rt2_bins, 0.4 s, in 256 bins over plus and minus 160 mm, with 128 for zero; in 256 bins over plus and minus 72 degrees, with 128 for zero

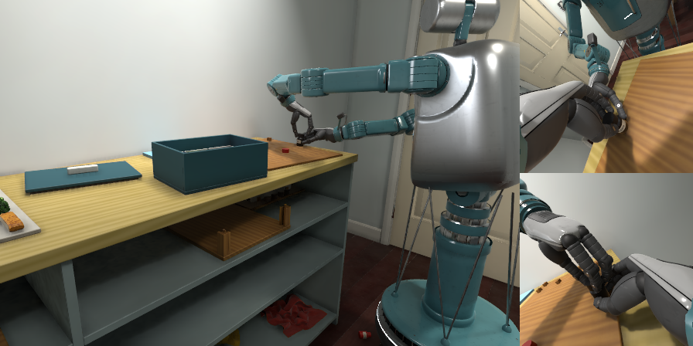R 580 223 829, 28 89 -37, 95 -30 0, 23, tips 15 28 124, 24 67 126, 6 66 125. L 582 231 860, 0 0 -100, 46 89 0, 20, tips 14 -29 124, 24 -64 125, 6 -64 125. Base. Camera -435 1174 1068, 78 -56 -27, -58 -81 2

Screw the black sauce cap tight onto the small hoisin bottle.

0 128 128 128 128 128 128 232 127 119 131 128 132 129 129 132 129 128 129 128 129 128 184 181 128 136 129 128 122 129 128 123 128 128 128 128
